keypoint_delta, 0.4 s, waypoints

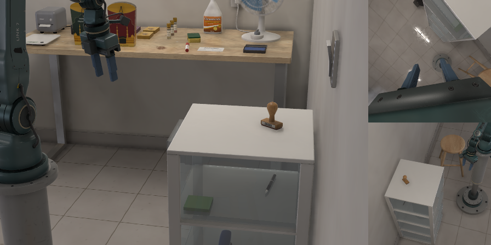R -223 456 1565, 10 98 15, 73 3 -69, 52. Camera 849, 0 36 93, 100 1 0

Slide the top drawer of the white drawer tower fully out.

R550589436510487530530484558
